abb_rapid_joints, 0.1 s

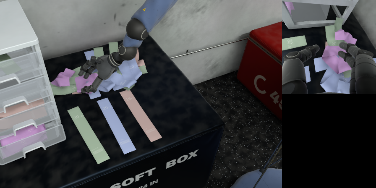R joints 94 24 -129 89 -18 -30 -154, 1008 -54 68, 71 21 -67, 44 -88 18, 60, tips 0 -42 177, 15 41 178, -15 41 178. Torso joints 566. Camera 444 785 968, 24 -67 -71, -94 -34 0
MoveAbsJ [93.9,23.7,-129.2,88.7,-18.1,-30.5,-154.2], vmax, fine, tool0;
g_MoveTo 60.5;
Set_thumb [0.0,-42.1,176.6];
Set_index [15.2,40.9,177.9];
Set_middle [-15.2,40.9,177.9];
Set_torso [566.4];

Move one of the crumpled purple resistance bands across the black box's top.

MoveAbsJ [92.1,22.3,-129.0,86.0,-18.6,-30.1,-153.4], vmax, fine, tool0;
g_MoveTo 52.0;
Set_thumb [0.0,-37.2,176.7];
Set_index [15.2,36.0,177.9];
Set_middle [-15.2,36.0,177.9];
